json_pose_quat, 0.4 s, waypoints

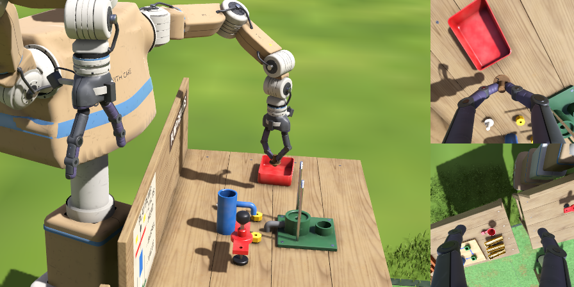R 343 -436 529, 3 0 -100, 0 100 0, 126, tips 0 -74 146, 0 74 147. L 301 568 125, 1 7 -100, 99 -17 0, 9, tips 0 12 146, 0 -13 146. Base. Camera 1000 -1351 1034, -39 83 -40, 90 44 3
{"right": {"position": [0.343, -0.436, 0.529], "rotation": [0.015, 0.001, 1.000, 0.001], "gripper": 0.126, "thumb": [0.000, -0.074, 0.146], "index": [0.000, 0.074, 0.147]}, "left": {"position": [0.301, 0.568, 0.125], "rotation": [0.023, -0.763, -0.645, -0.027], "gripper": 0.009, "thumb": [0.000, 0.012, 0.146], "index": [0.000, -0.013, 0.146]}, "base": [0.000, 0.000, 0.000]}

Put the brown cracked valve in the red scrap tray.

{"right": {"position": [0.343, -0.435, 0.529]}, "left": {"position": [0.269, 0.666, 0.107], "rotation": [0.032, -0.763, -0.645, -0.038], "gripper": 0.000, "thumb": [0.000, 0.003, 0.142], "index": [0.000, 0.001, 0.140]}}
